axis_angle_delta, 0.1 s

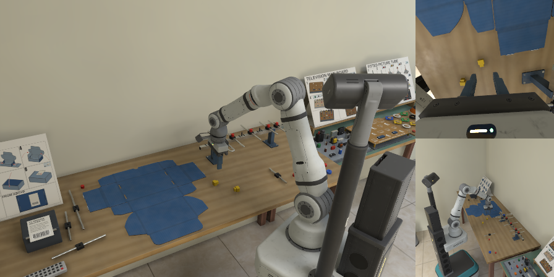R 540 -24 105, 0 0 -100, 91 -41 0, 38. Base. Camera -329 1009 1003, 58 -65 -49, -74 -68 2

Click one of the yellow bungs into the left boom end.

position: -0.1 2.1 -3.6; rotation: 0.08 0.08 0.99 4.5
base: 0.0 0.0 0.0
